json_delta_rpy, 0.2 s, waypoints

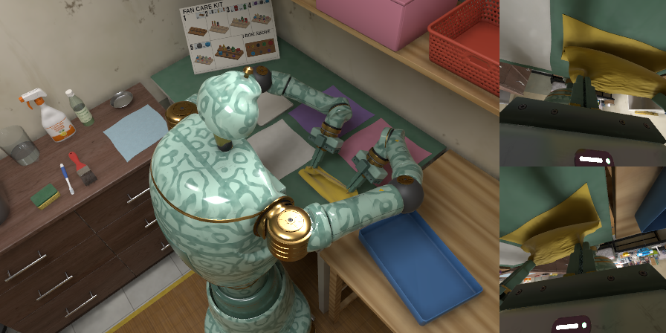R 431 -104 84, -63 13 -76, -20 -98 0, 3. L 410 54 79, -64 -10 -76, 14 -99 2, 2. Base. Camera -164 -615 1237, 27 56 -79, 80 -59 -14

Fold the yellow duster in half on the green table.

{"right": {"position": {"x": -49.1, "y": -0.5, "z": 73.2}, "rotation": {"roll": -2.7, "pitch": -11.5, "yaw": 6.2}, "grip": 0.05}, "left": {"position": {"x": -39.6, "y": 0.4, "z": 71.4}, "rotation": {"roll": 1.9, "pitch": -11.7, "yaw": -3.4}, "grip": 0.01}, "base": {"forward": 0.0, "left": -0.1, "turn_left": 0.0}}
